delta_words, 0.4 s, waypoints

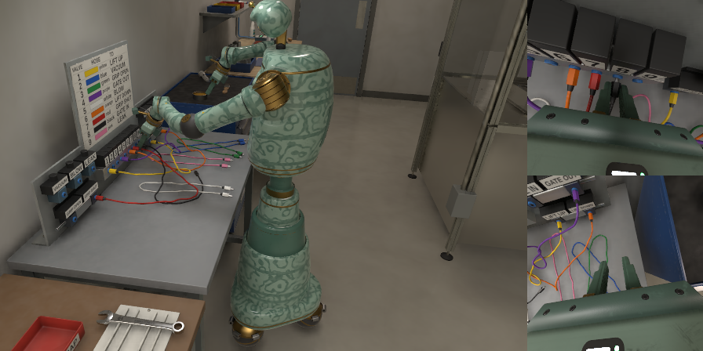R -242 572 1926, -49 87 7, 13 -1 99, 26. L -497 718 1584, -50 87 7, 14 0 99, 16. Base. Camera 827, 2 47 88, 100 -5 0

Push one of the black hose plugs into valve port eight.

R right 0 L left 16 away 1 tipaway 0 close 15 B500500500
